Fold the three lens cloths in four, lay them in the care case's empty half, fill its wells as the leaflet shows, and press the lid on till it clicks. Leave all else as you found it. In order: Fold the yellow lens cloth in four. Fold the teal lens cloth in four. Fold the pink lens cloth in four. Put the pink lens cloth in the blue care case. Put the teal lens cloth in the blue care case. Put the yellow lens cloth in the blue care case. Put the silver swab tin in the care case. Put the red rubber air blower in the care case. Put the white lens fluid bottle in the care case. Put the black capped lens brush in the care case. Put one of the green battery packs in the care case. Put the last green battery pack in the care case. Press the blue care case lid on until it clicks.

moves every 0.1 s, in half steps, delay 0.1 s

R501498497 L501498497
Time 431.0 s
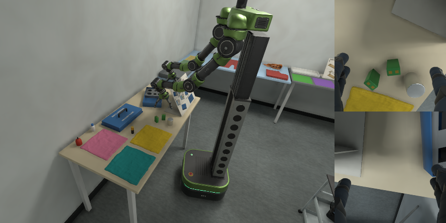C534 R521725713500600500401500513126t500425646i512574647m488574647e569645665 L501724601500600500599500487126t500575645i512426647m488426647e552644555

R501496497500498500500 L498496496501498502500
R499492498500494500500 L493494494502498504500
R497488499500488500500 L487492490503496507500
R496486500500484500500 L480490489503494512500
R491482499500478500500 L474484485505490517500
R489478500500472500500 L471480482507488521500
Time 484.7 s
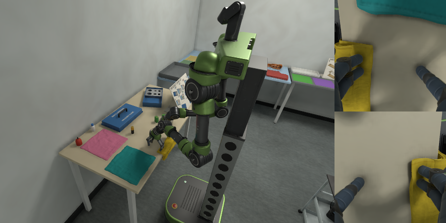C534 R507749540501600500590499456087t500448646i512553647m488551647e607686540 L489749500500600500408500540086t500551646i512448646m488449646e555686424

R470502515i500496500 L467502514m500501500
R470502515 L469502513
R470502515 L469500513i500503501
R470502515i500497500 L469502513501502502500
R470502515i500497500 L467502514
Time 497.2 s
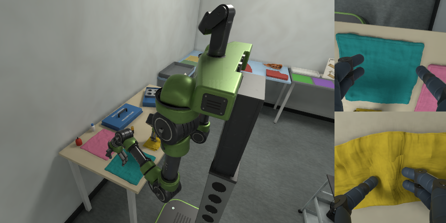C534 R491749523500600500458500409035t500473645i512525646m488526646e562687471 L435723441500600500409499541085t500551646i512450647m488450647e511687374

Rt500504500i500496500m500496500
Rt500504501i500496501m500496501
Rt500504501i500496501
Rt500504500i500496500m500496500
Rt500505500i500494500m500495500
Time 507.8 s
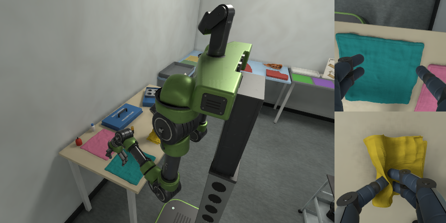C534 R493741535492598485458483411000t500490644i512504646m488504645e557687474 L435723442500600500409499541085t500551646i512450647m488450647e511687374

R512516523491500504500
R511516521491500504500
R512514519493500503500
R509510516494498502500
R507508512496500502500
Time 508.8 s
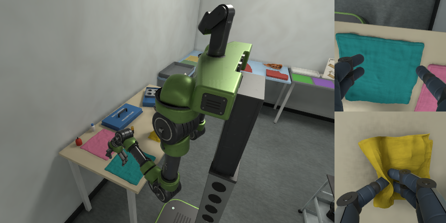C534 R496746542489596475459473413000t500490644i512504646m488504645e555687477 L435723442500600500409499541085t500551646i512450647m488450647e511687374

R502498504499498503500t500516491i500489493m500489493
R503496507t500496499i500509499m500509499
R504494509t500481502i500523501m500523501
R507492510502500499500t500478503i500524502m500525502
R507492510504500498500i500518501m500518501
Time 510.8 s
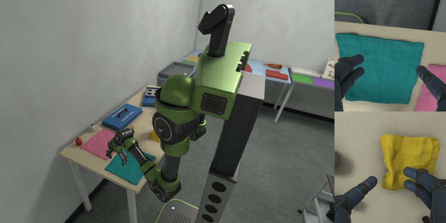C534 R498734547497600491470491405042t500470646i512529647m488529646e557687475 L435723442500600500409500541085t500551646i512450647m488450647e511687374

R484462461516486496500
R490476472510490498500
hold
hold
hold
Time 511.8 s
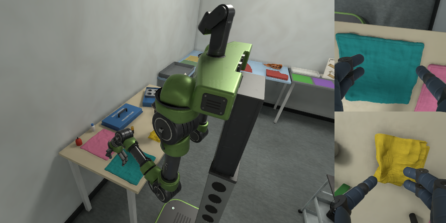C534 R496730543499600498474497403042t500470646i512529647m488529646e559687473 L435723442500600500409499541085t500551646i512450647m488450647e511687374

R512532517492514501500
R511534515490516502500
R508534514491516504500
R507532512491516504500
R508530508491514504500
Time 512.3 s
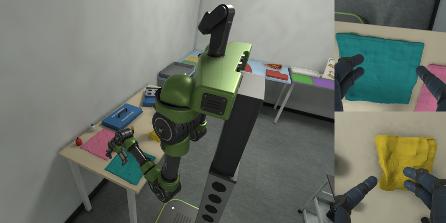C534 R498738546496600491464490407042t500470646i512529647m488529646e556687475 L435723442500600500409499541085t500551646i512450647m488450647e511687374

R507524506493510503500
R503518503494508502500
hold
hold
hold
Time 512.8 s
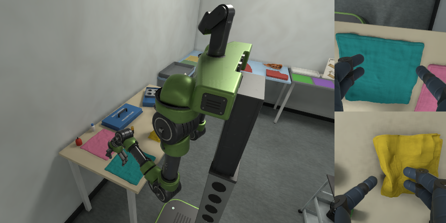C534 R499741547494599487458486410042t500470646i512529647m488529646e555687477 L435723442500600500409499541085t500551646i512450647m488450647e511687374

hold
R502502499
R502508499
R502514499
R501518497
R501520497
R501520497503500501500
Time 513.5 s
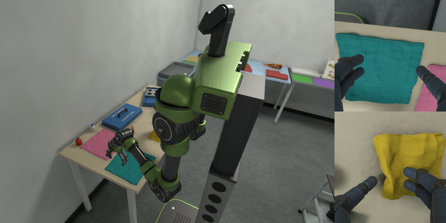C534 R499744547494599487458486410042t500470646i512529647m488529646e555687477 L435723442500600500409499541085t500551646i512450647m488450647e511687374

R502516499
R502512499
R501506497500500500500
R501502497
hold
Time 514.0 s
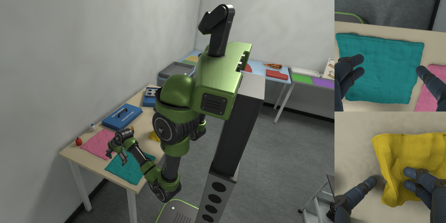C534 R499747547494599488459487410042t500470646i512529647m488529646e555687476 L435723442500600500409499541085t500551646i512450647m488450647e511687374

hold
Rt500505500i500495500m500496500
hold
Rt500505500i500495500m500496500
Rt500505500i500495500m500496500
Rt500505500i500495500m500496501
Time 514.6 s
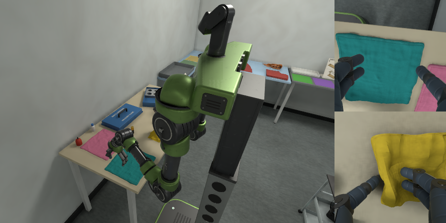C534 R499747547494599488459487410031t500476646i512524647m488525646e555687476 L435723442500600500409499541085t500551646i512450647m488450647e511687374

Rt500505500i500495500m500496501
Rt500505500i500495500m500495500
Rt500505500i500495500m500494500
Rt500505500i500495500m500494500
Rt500505500i500494500m500494500
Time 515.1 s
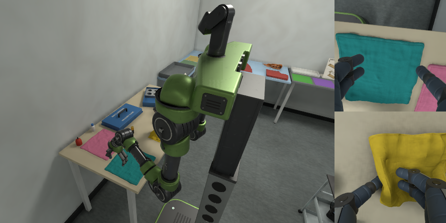C534 R499747547494599488459487410016t500484646i512516647m488517647e555687476 L435723442500600500409499541085t500551646i512450647m488450647e511687374

Rt500505500i500494500m500494500
Rt500505500i500494500m500494500
Rt500505500i500494500m500494500
Rt500505500i500494500m500494500
Rt500506499i500494499m500493499
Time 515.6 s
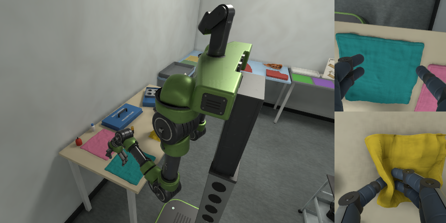C534 R499747547494599488459487410003t500490646i512509648m488510648e555687476 L435723442500600500409499541085t500551646i512450647m488450647e511687374

Rt500507499i500493499m500493499
Rt500502499i500492499m500492499
Rm500497499
Rt500515493i500488494m500488494
Rt500527486i500481489m500480489
Rt500534479i500475485m500474485
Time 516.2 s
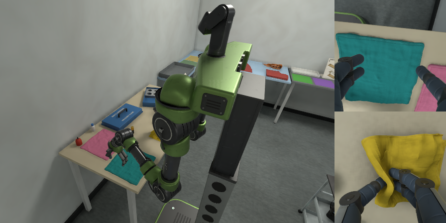C534 R499747547494599488459486410000t500490647i512506648m488507648e555687476 L435723442500600500409499541085t500551646i512450647m488450647e511687374

hold
R502500499
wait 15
R501494497
R501490497502500499500
R500482496
R498476496504500498500
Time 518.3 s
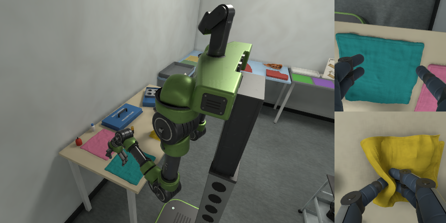C534 R499746547494599488459487410000t500492646i512506648m488507647e556687476 L435723442500600500409499541085t500551646i512450647m488450647e511687374

R498470494504500498500
R498464494504500498500
R499458494506500498500
R500454496506500498500
R500454496506500498500
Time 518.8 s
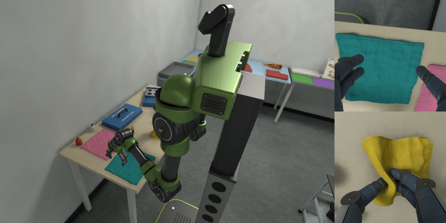C534 R498739546496600492458490410000t500492646i512506648m488507647e556687475 L435723442500600500409499541085t500551646i512450647m488450647e511687374

R500454496505500496500
R500452496505500496500
R501452497506500498500
R501452497506500498500
R502452499506500498500
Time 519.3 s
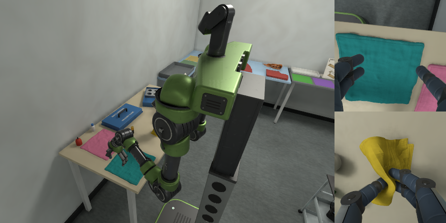C534 R498728545498600496458495409000t500492646i512506648m488507647e556687476 L435723442500600500409500541085t500551646i512450647m488450647e511687374

R499454498
R499458498504500498500
R499464498504500498500
R502470499504500498500
R502476499504500498500
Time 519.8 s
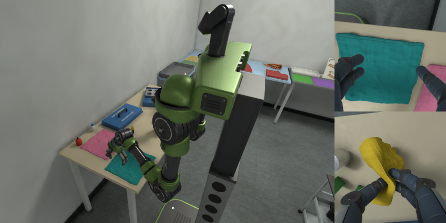C534 R498720545499600499458499409000t500492646i512506648m488506647e554687477 L435723442500600500409499541085t500551646i512450647m488450647e511687374

R504482498
R501488497
hold
hold
R502498499
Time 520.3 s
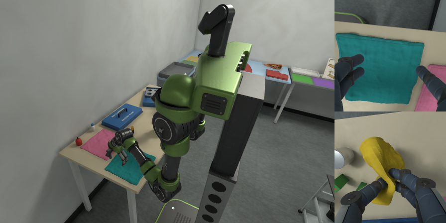C534 R498717545500600500458500409000t500492646i512506648m488506647e554687477 L435723442500600500409499541085t500551646i512450647m488450647e511687374

hold
hold
hold
hold
hold
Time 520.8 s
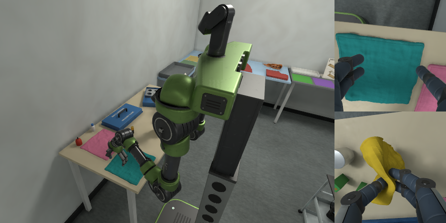C534 R498717546500600500458500409000t500492646i512506648m488506647e554687477 L435723442500600500409499541085t500551646i512450647m488450647e511687374

hold
hold
hold
hold
hold
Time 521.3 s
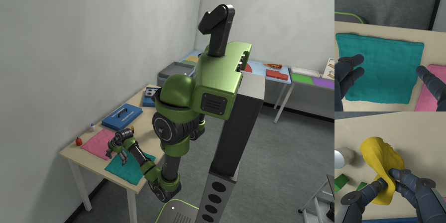C534 R498717546500600500458500409000t500492646i512506648m488506647e554687477 L435723442500600500409499541085t500551646i512450647m488450647e511687374

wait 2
R501502497
R500506496
R499512492500498500500
R497518488
R496522484
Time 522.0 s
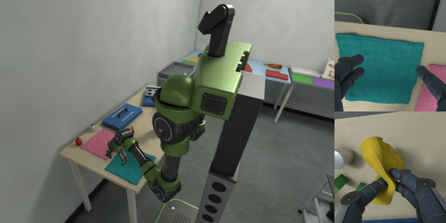C534 R498719545500600500458500409000t500492646i512506648m488506647e555687476 L435723442500600500409499541085t500551646i512450647m488450647e511687374

R493522479
R489520474
R487514469
R484510463
R484508461
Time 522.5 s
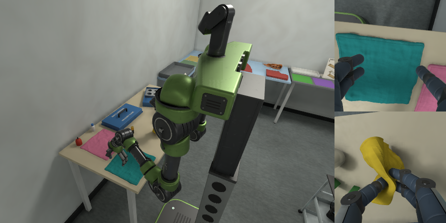C534 R495723539500600500459500409000t500492646i512506648m488506647e556687475 L435723442500600500409499541085t500551646i512450647m488450647e511687374

R484506461502500499500
R484504461
R484502461504500498500
R483502460
R483502460504500498500
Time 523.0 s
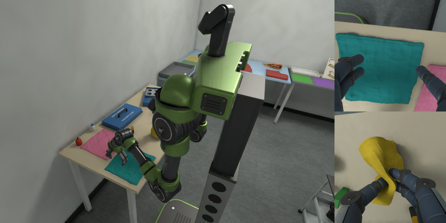C534 R491725532501600502459502409000t500492646i512506648m488506647e557687473 L435723442500600500409499541085t500551646i512450647m488450647e511687374

R485504461506500498500
R485506461507500497500
R485508461507500497500
R484512463507500497500
R484516463509500496500
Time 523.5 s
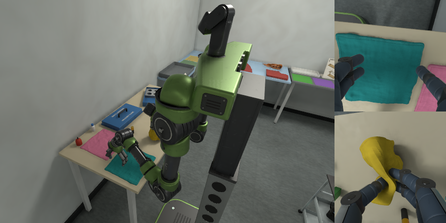C534 R487726523503600507459508409000t500492646i512506648m488506647e558687473 L435723442500600500409499541085t500551646i512450647m488450647e511687374

R485518465511500495500
R487520464511500495500
R488520466511500495500
R488522466509500496500
R486522467509500496500
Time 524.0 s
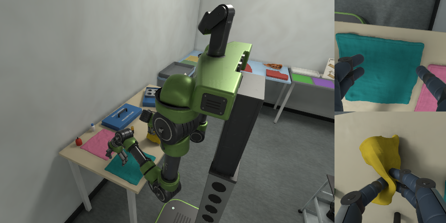C534 R484730516507599515459516410000t500492646i512506648m488506647e557687473 L435723442500600500409499541085t500551646i512450647m488450647e511687374

R486524467509500496500
R487524469511500495500
R489526468511498495500
R489526470511500495500
R489526470509500496500
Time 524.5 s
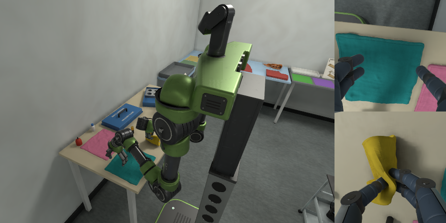C534 R481736509510597523460525412000t500492646i512506648m488506647e554687473 L435723442500600500409499541085t500551646i512450647m488450647e511687374

R487526471509500496500
R487526471508500494500
R490528472508500494500
R491526473509500496500
R492522477509500496500
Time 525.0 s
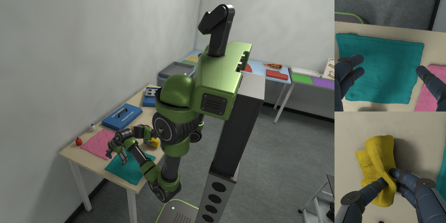C534 R479742503514595529461532414000t500492646i512506648m488506647e550687472 L435723442500600500409499541085t500551646i512450647m488450647e511687374

R494518481507500497500
R496514486506500498500
R496510491
R498506494502500499500
hold
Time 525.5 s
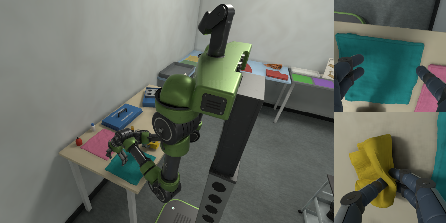C534 R477746500516593534462538416000t500492646i512506647m488506647e546686472 L435723441500600500409499541085t500551646i512450647m488450647e511687374

hold
hold
R503494501498500501500
R503488501494500502500
R503482503491500504500
